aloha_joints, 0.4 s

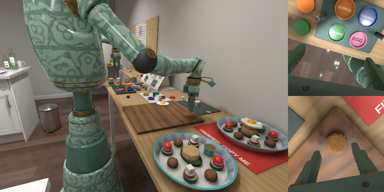R joints 36 30 -29 66 73 -107 82, 492 -351 72, 0 0 -100, -62 -79 0, 57. L joints 31 76 -50 126 98 -98 76, 307 353 192, 0 0 -100, 0 -100 0, 110. Torso joints 526. Base. Camera -33 -863 357, 42 85 -32, 90 -44 2
[0.540, 1.331, -0.876, 2.196, 1.716, -1.706, 1.332, 1.00, 0.620, 0.517, -0.503, 1.143, 1.277, -1.870, 1.439, 0.52, 0.526, 0.000, 0.000, 0.000]

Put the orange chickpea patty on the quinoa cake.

[0.540, 1.331, -0.876, 2.196, 1.716, -1.705, 1.331, 1.00, 0.622, 0.488, -0.511, 1.035, 1.220, -1.757, 1.351, 0.52, 0.526, 0.000, 0.000, 0.000]
